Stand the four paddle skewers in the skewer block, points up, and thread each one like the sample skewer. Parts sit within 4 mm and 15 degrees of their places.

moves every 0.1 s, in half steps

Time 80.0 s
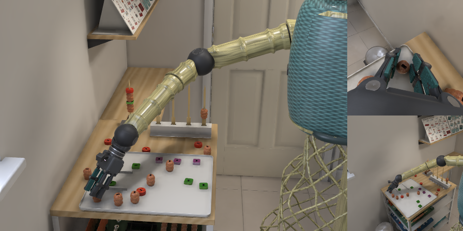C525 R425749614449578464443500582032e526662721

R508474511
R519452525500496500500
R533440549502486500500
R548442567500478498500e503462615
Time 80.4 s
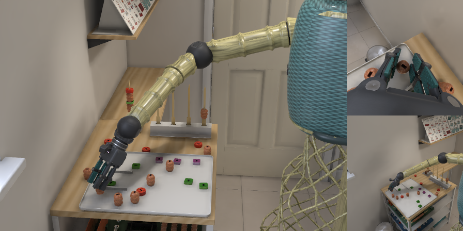C525 R429741619450579463439499580032e525656732

R552444576500476498500
R554450578500476498500
R556452578500476498500
R556452580500474498500
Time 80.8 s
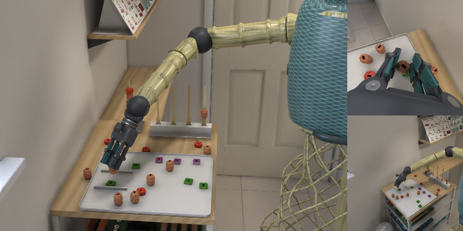C525 R440730636457579455427500568032e527648757

R556452580500474498500
R554452580500476500500
R556454580500476500500e541474598
R556452580500474498500e544478594
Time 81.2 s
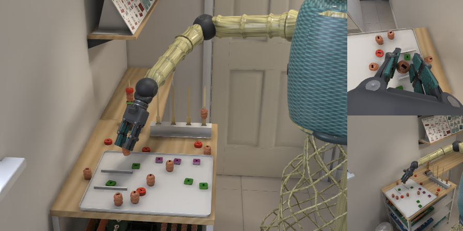C525 R452720653466578448416499555032e534640779

R556454580500476498500e548480589
R556454580500476498500e551482587
R556454580500474498500e555490582
R556454580502474498500e558494579
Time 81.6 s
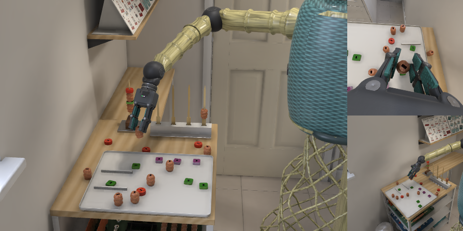C525 R464710670476579443408500539032e545636798

R556456580500476500500e559490575
R557456582500476500500e561492571
R557456582500476498500
R558460581500474498500
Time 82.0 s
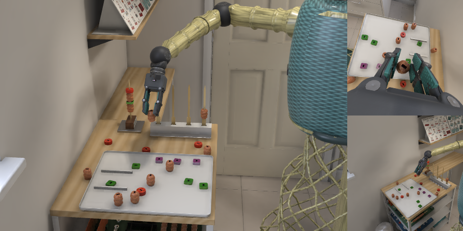C525 R476700688485579440403499523032e559634814

R558462581500474498500
R559462583500476498500
R557464584500476500500
R559466583500474500500
